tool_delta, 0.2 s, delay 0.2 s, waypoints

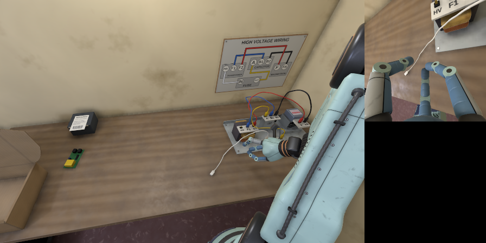R 304 623 439, -46 75 48, 68 64 -35, 19, tips 0 -36 146, 7 4 146, -7 4 147. Base. Head -33 45. Camera 742, 0 71 70, 100 0 0

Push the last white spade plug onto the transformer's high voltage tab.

R475485508490486508501t500500499i500500500m501500500 B500500500 E500500
